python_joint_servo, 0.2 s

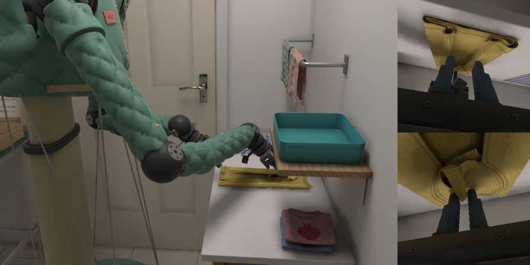R joints 36 22 -73 91 0 -69 74, 762 18 816, 67 -1 -74, 1 100 0, 14. L joints -17 8 -32 120 -28 -62 36, 511 29 849, 71 -1 -71, 1 100 0, 27. Torso joints 915. Base. Camera 585 -1347 1477, -10 93 -34, 99 10 -2
right.servo_j([0.624, 0.387, -1.272, 1.596, 0.001, -1.199, 1.296])
right.gripper.move(0.014)
left.servo_j([-0.300, 0.146, -0.564, 2.089, -0.482, -1.091, 0.631])
left.gripper.move(0.027)
torso.move(0.915)
base.move(0.000, 0.000, 0.000)

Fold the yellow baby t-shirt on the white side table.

right.servo_j([0.623, 0.393, -1.269, 1.599, 0.004, -1.196, 1.294])
right.gripper.move(0.007)
